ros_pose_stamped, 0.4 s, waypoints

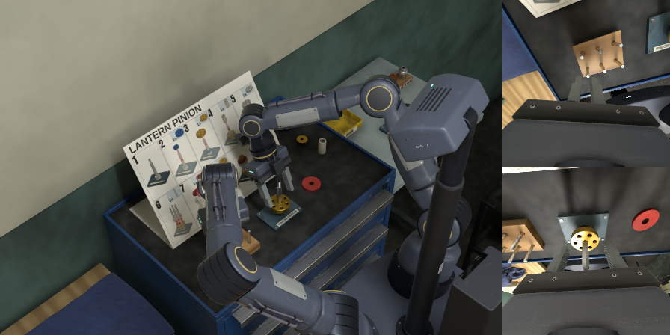R 436 -12 75, -38 -1 -93, 1 -100 0, 68. L 407 201 96, 0 -1 -100, -38 -93 1, 16. Base. Camera -466 896 1504, 52 -47 -72, -69 -72 -3
right_pose: {position: {x: 0.4363, y: -0.0119, z: 0.0751}, orientation: {x: 0.981, y: 0.007, z: -0.193, w: 0.003}}
right_gripper: {position: 0.0680}
left_pose: {position: {x: 0.4068, y: 0.2005, z: 0.0965}, orientation: {x: 0.981, y: -0.193, z: -0.002, w: 0.003}}
left_gripper: {position: 0.0162}
base: {forward: 0.0000, left: 0.0000, turn_left: 0.000}

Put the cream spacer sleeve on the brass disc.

right_pose: {position: {x: 0.4413, y: -0.0283, z: 0.1511}, orientation: {x: 0.983, y: 0.007, z: -0.181, w: 0.003}}
right_gripper: {position: 0.0351}
base: {forward: 0.0001, left: 0.0002, turn_left: 0.000}
